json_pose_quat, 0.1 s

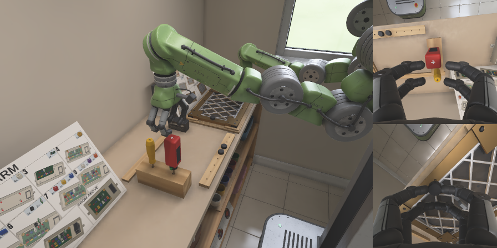R 489 -299 72, 0 0 -100, 71 71 0, 19, tips 18 -17 131, 18 18 131, -18 6 130, -18 -6 130. L 568 322 265, 0 0 -100, 12 99 0, 36, tips 19 26 131, 18 -26 131, -18 -26 131, -18 26 131. Base. Camera 259 820 676, 37 -74 -56, -90 -44 -3
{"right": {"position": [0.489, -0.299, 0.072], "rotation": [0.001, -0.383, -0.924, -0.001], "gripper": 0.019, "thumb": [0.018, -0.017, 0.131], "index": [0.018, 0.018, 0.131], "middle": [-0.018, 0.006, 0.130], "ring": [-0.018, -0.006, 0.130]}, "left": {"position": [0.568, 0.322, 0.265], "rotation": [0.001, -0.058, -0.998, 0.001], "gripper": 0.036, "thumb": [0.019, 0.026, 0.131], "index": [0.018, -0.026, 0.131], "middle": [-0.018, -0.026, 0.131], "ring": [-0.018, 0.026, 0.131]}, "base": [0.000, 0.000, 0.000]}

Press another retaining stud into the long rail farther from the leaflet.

{"right": {"position": [0.489, -0.299, 0.071], "gripper": 0.005, "thumb": [0.018, -0.008, 0.126], "index": [0.018, 0.003, 0.123], "middle": [-0.018, -0.006, 0.123], "ring": [-0.018, 0.006, 0.123]}}
